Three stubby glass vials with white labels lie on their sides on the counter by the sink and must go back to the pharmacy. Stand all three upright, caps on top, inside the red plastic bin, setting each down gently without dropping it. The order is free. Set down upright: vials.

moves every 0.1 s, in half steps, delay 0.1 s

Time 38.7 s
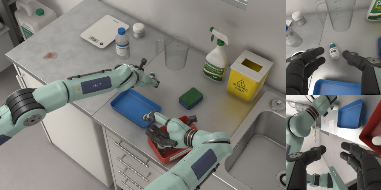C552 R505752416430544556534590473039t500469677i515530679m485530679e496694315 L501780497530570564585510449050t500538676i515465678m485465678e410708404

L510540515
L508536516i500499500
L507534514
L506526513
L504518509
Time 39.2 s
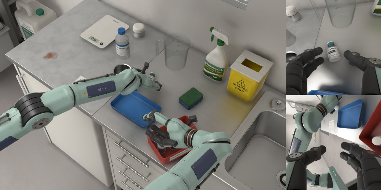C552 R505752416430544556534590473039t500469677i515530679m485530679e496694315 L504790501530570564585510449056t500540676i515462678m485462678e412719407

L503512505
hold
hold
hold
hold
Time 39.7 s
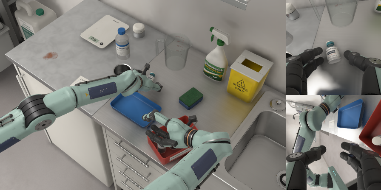C552 R505752416430544556534590473039t500469677i515530679m485530679e496694315 L504793503530570564585510449056t500540676i515461678m485462678e413722409

hold
L500500500t500497500i500504500m500504500
Lt500496500i500505500m500505500
Lt500496500i500505500m500505500
Lt500496500i500505500m500505500
Lt500496500i500505500m500505500
Lt500496500i500505500m500505500
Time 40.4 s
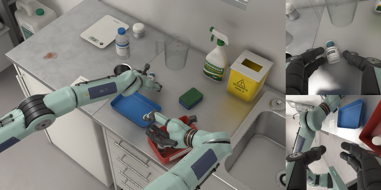C552 R505752416430544556534590473039t500469677i515530679m485530679e496694315 L504793503530570564585510449046t500536676i515467678m485467678e413722409

Lt500496500i500505500m500505500
Lt500496500i500505500m500505500
Lt500496500i500505500m500505500
Lt500496500i500505500m500505500
Lt500499501i500501500m500506500
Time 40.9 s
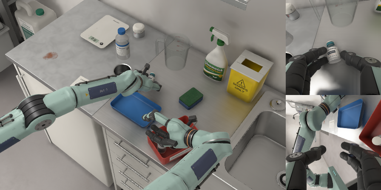C552 R505752416430544556534590473039t500469677i515530679m485530679e496694315 L504793503530570564585510449033t500530676i515474678m485474678e413722409

Lm500501499
Lt500495499i500504499m500504499
Lt500491497i500507498m500506498
hold
Lt500491497i500508498m500508498
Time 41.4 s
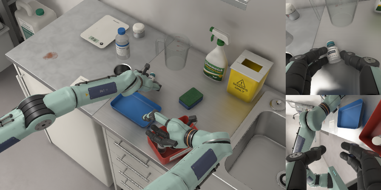C552 R505752416430544556534590473039t500469677i515530679m485530679e496694315 L504793503530570564585510449030t500528677i515476678m485476678e413722409

R497500504 L499496498
R495502509 L497486495t500492498
R491504518 L494470487
R486506527 L490454478
R480506536 L484444472497506504500
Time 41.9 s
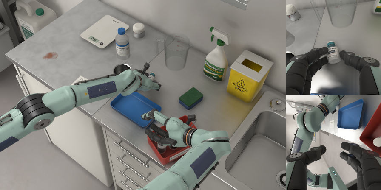C552 R504753418430544556534590473039t500469677i515530679m485530679e496694316 L504790502530570564585510449028t500528676i515477678m485476678e412719407

R475508545 L478442468492514506500t500491497m500509497
R475512550 L471452467486526507500t500489497i500507498m500510497
R473510551 L466466467480538510500t500488496i500508497
R474512548 L465478468478546510500
R476510547 L465484470478550506500m500511496
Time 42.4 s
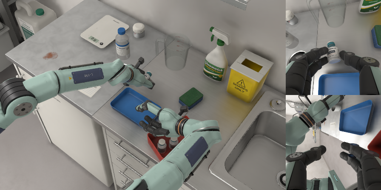C552 R498755430430544556534590473039t500469677i515530679m485530679e495697324 L498778493537577552574509434028t500527676i515478678m485476678e401699409

R479510544 L466488472479554503500e407482587
R477508544 L466488472482556500500e407498587
R479510544 L465488473482556495500
R479510539 L463488469482556491500
R484508535 L462488472484556486500
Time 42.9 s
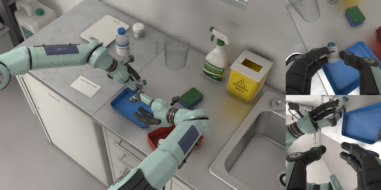C552 R492758442430544556534590473039t500469677i515530679m485530679e494701332 L489775484552584518535498406027t500527676i515478678m485476678e378694429

R486504527 L461490470486558480500
R491502518 L461492470486558476500
R495502509 L462492467488556470500
L462492467490554465500
L462494467491552462500
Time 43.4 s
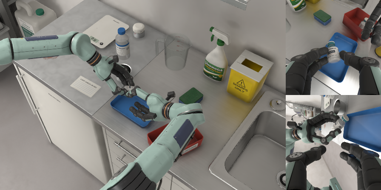C552 R489759448430544556534590473039t500469677i515530679m485530679e492703337 L480772474565573479483487402027t500527676i515478678m485476678e359704446

L463494469492548460500
L466494472493542459500
L470494475494534461500
L478496482494524470500
L486498489497514479500
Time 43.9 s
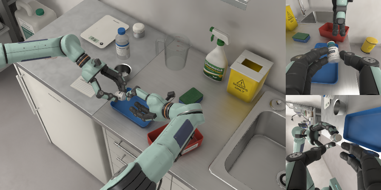C552 R489759448430544556534590473039t500469677i515530679m485530679e493703337 L471769465571547448443496418027t500527676i515478678m485476678e346722457

L493500495497506490500
L496500497498502496500
hold
L500500500
hold
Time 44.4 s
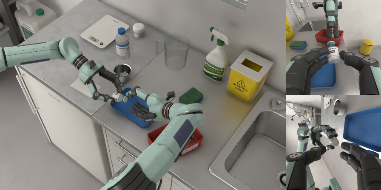C552 R489759448430544556534590473039t500469677i515530679m485530679e493703337 L469768463572539443438500422027t500527676i515478678m485476678e343727459

R499502503499498503500 Li500507498
R496506506496498506500
R491512513493496512500
R488516521490492520500
R483522528489490523500
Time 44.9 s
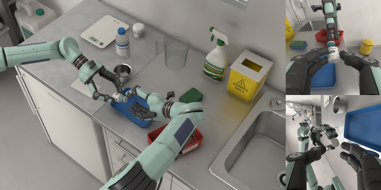C552 R488761450426541553529591470039t500469677i515530679m485530679e493706340 L469768463572539443438500422027t500527676i515478678m485476678e343727459

R479526530489492523500
R476520525491494518500
R477514518496498511500
R483508511500500504500
R487504506
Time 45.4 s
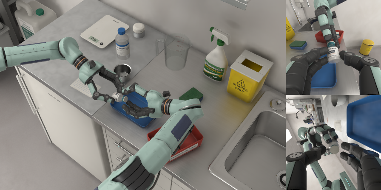C552 R482766456417532546516592465039t500469677i515530679m485530679e492722352 L469769463572539443438500422027t500527676i515478678m485476678e343727459

R493502503
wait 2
Rt500502500i500498500m500497500
Rt500505500i500494500m500494500
Rt500505500m500494500
Rt500505500i500494500m500493500
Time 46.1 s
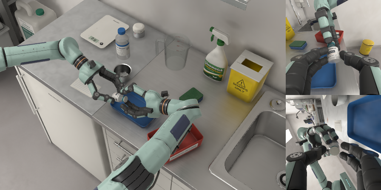C552 R481766457417532546516592465035t500471677i515528679m485527679e492722352 L469768463572539443438500422027t500527676i515478678m485476678e343727459

Rt500505500i500494500m500493500
Rt500505500i500494500m500493500
Rt500505500i500494499m500493499
Rt500505500i500494499m500498499
Rt500502500i500499500
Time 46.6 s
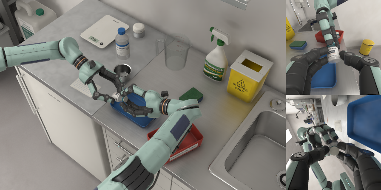C552 R481766457417532546516592465018t500479677i515519678m485518679e492722352 L469768463572539443438500422027t500527676i515478678m485476678e343727459

Rt500504498i500496498m500495498
Rt500507497i500493497m500491497
Rt500508497i500492497
hold
hold
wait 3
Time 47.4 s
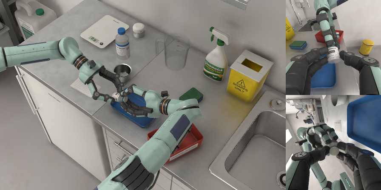C552 R481766457417532546516592465016t500480676i515519678m485518679e492722352 L469768463572539443438500422027t500527676i515478678m485476678e343727459

hold
R500496500 Lt500494498i500504499m500507498
Lt500499500i500501500m500501500
Lt500501500i500499500m500499500
hold
Lt500501500i500499500m500499500
Lt500501500i500499500
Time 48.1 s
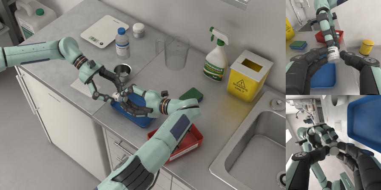C552 R481766457417533546517592464016t500481676i515519678m485518679e491722352 L469768463572539443438500422031t500528676i515476678m485474679e343727459

Lt500505500i500495500m500496500
R500500500 Lt500509500i500489500m500491500
Li500487499
Lt500504500i500492500
Lt500500501i500498500m500498499
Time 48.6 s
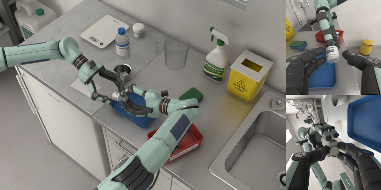C552 R481766457417532546516592465015t500481676i515519678m485518679e491722352 L469769463572539443438500422049t500537676i515465678m485466679e343727459

Lt500499500
R503498496 L496498502
R511494490 L490494507i500501500
R522486476499500494500 L481490516501500502500
R530476457496498482500 L471488523504500505500
R535466439492498470500 L466488526508502507500
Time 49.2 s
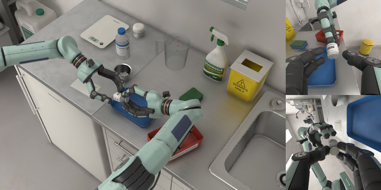C552 R483765455418534546518592464015t500481676i515519678m485518679e492720351 L467768465572540443438500422049t500536676i515465678m485465678e342726459

R535458425490496461500t500509497i500491497m500490497e490402443 L464492526511502513500
R540458423487494451500t500510496i500490496m500489496e479398443 L469498524511500514500e497476493
R554468429485492441500 L479500517511500513500
R569482446481490434500 L486504511508500512500
R589498468478488431500
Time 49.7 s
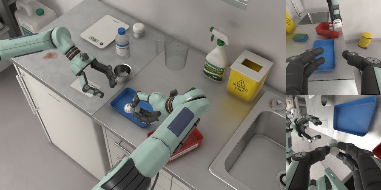C552 R495757436436566539552574458015t500481676i515519678m485518679e488697338 L459767471567551446437500422049t500536676i515465678m485465678e341720458

R606512484478488431500
R611520495476486432500
R607522497474486433500
R597520498475488439500
R580516499478490451500
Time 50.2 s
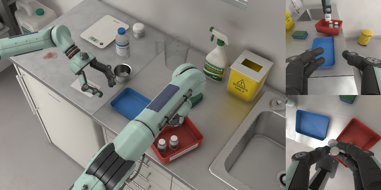C552 R523760430485597517587521456015t500481676i515519678m485518679e479694348 L458767472565554447438500422049t500536676i515465678m485465678e341718457

R558512501485492465500
R537510502490496476500
hold
R503500501
hold
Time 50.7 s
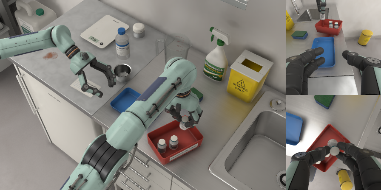C552 R537763429512599505591491460015t500481676i515519678m485518679e475698355 L458767472565554447437500422049t500536676i515465678m485465678e341718457

hold
hold
hold
R500500500
R500502500
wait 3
R498508501497496499500
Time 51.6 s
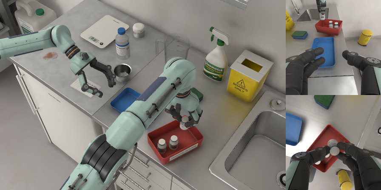C552 R537763429513599505591490460015t500481676i515519678m485518679e475698355 L458767472565554447437500422049t500536676i515465678m485465678e341718457

R498520501493492499500
R498536501490488498500
R500550500488486497500
R500556500488488499500
R500558500489490501500
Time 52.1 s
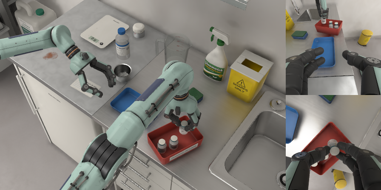C552 R537772429514599498594486469015t500481676i515519678m485518679e475702358 L458767472565554447437500422049t500536676i515465678m485465678e341718457

R502550499492494502500t500508497i500491497m500491497
R500540500t500506498i500492498m500492497
R500526500498500501500
R500516500
R500508500499500503500i500493497
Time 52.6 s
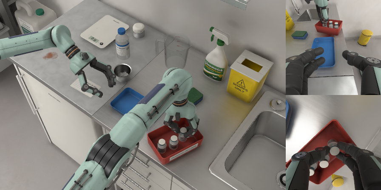C552 R537783429513599493595486474015t500481676i515519679m485518679e476709362 L458767472565554447437500422049t500536676i515465678m485465678e341718457

R500506500
Rt500508497i500492497m500491497
Rt500509497i500491497
Rt500510496i500490496m500489496
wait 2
Rt500505498i500495498m500495498
Rt500500501i500500501m500499500
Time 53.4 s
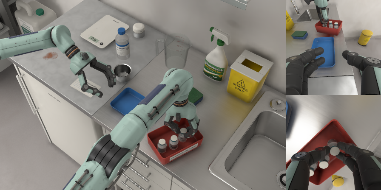C552 R537783429512599493596487474015t500481676i515519679m485518679e476710362 L458767472565554447437500422049t500536676i515465678m485465678e341718457

Rt500499500i500501500m500501500
Rt500499500m500501500
Rt500498500i500501500m500501500
Rt500498500i500502500m500502500
Rt500493501i500506500m500506500
Rt500488501i500508499m500510499
Rt500487501i500505499m500507499
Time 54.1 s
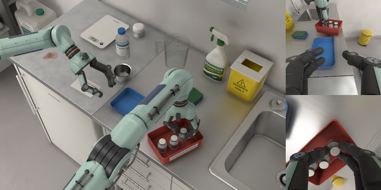C552 R537784429512599493596487474024t500477676i515524679m485522679e476711362 L458767472565554447437500422049t500536676i515465678m485465678e341718457

Rt500493501
Rt500501500
hold
R500494500
R498484501
R496470500
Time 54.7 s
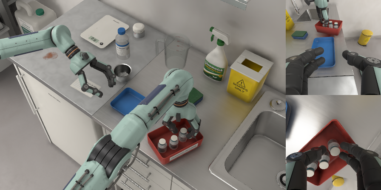C552 R537784429512599493596487474035t500470677i515527678m485528678e476711363 L458767472565554447437500422049t500536676i515465678m485465678e341718457

R496454495
R498438483
R501428466
R503424447
R507426428
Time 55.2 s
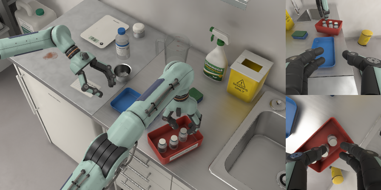C552 R536771426512599493596487474035t500470676i515527678m485528678e475704359 L458767472565554447437500422049t500536676i515465678m485465678e341718457

R510432420
R510440424
R508454443
R506468462
R505482478
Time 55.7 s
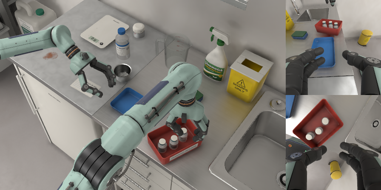C552 R538754408512599494596487474035t500471676i515527678m485528678e473685344 L458767472565554447437500422049t500536676i515465678m485465678e341718457

R502494490
hold
hold
hold
hold
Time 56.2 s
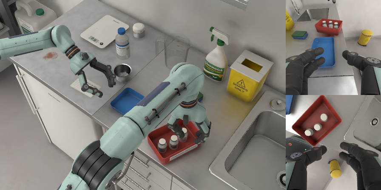C552 R539751405512599493596487474035t500471676i515527678m485528678e473684342 L458767472565554447437500422049t500536676i515465678m485465678e341718457

hold
hold
hold
hold
hold
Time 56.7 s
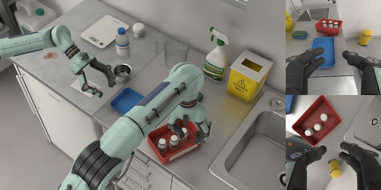C552 R539751405512599493596487474035t500471676i515527678m485528678e473684342 L458767472565554447437500422049t500536676i515465678m485465678e341718457

done
